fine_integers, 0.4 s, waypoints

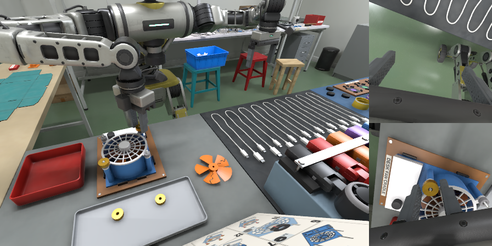R 355 -179 896, 0 0 -100, 90 43 0, 31. L 266 381 972, 0 0 -100, 0 -100 0, 110. Base. Camera 789 -259 1223, -70 38 -60, 47 88 0
35477,-17880,89552,16766,26521,-52,3130,26609,38144,97169,-31413,-19,-31,11000,0,0,0

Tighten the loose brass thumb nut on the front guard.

35484,-17841,89595,2707,31315,-141,3129,26632,38092,97220,-31416,-14,-23,11000,13,2,1
